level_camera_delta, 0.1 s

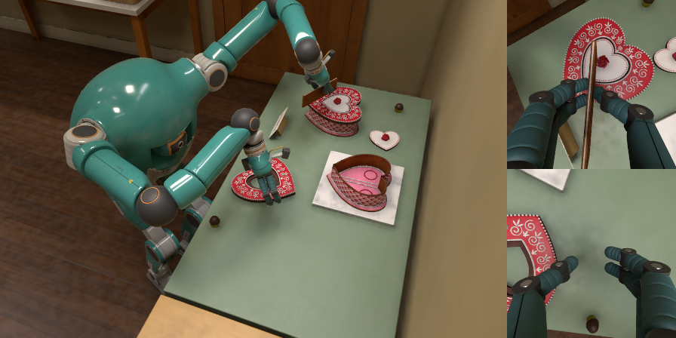R 35 937 787, 30 93 -22, 7 -25 -97, 34, tips 0 -26 146, 12 25 147, -12 25 147. L 214 881 1191, 32 86 41, 63 13 -76, 1, tips 0 9 146, 12 -9 147, -12 -9 147. Base. Camera 1838, -1 73 69, 100 2 0

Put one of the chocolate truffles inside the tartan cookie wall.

R491501499500497502499t500500500i500500500m500500500 L503502491499504501499t500490496i500508497m500508496 B500500500
